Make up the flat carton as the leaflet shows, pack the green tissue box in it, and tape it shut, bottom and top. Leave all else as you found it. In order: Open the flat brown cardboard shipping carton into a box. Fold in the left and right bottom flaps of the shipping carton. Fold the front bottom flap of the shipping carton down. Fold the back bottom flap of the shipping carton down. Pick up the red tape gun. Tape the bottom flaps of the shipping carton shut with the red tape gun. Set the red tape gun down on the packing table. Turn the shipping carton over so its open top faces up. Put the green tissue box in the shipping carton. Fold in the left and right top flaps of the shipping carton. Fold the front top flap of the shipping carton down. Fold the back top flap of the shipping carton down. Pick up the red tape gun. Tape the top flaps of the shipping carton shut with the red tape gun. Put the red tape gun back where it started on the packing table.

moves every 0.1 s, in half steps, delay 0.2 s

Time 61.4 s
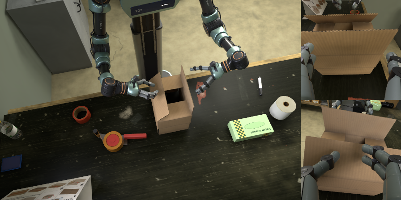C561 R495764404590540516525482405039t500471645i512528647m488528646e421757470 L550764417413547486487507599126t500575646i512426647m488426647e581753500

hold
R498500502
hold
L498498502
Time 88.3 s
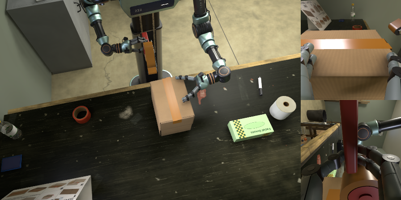C561 R484775490599501515499401511016t500484645i512516647m488516646e402732543 L533779414405523481482507598126t500576645i512426647m488427647e567758500

R479450396501480510500 L551472489501500516500t500501499
R483452396501484512500 L576474481504500524500t500497501m500499500
R487452398503488516500 L588482482507498529500t500496502
R491456399504494518500 L580488485513496529500
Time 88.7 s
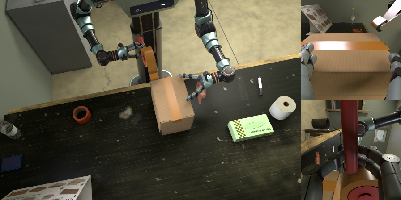C561 R479766469595507529505401509016t500484645i512516647m488516646e389739520 L542775412403514481482504598126t500579644i512426647m488427647e574755497

R495460399506502521500 L555494491520498524500t500498501
R499472398508510521500 L528496497529498517500
R503484396508518519500 L506496501533500511500
R505498396511524517500 L496498502537500507500
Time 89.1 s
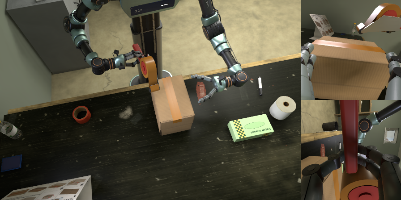C561 R478759447593520531520402503016t500484645i512516646m488516647e384742498 L554773409402500480481486597126t500575645i512426647m488426647e581750490

R507510400515528515500 L494498501537500507500
R503520402519530516500 L496500502539500508500
R498526411521528514500 L496500502537500509500
R492530415523528514500 L496498502537500509500
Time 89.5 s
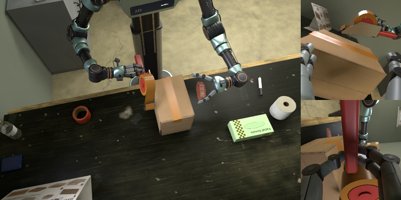C561 R478761425594529517531406487016t500484645i512517647m488516647e390747488 L553773408402500480482459589126t500575645i512426647m488426647e580750490

R485530420523526514500 L496498502537500507500
R479528424523524514500 L496498504537500507500
R472526427527522514500 L496498504539500508500
R470524431527522514500 L498498504539500508500
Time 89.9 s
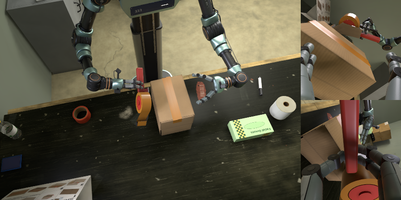C561 R475768407593537505536414463016t500484645i512517647m488516647e396749479 L553773408402500480485435574126t500575645i512426647m488426647e580750490

R466522433527522514500 L500498502537500507500
R462518434529522515500 L500498504537500509500
R459512440529522513500 L500496504537500509500
R457508444527522512500 L500498504537500507500
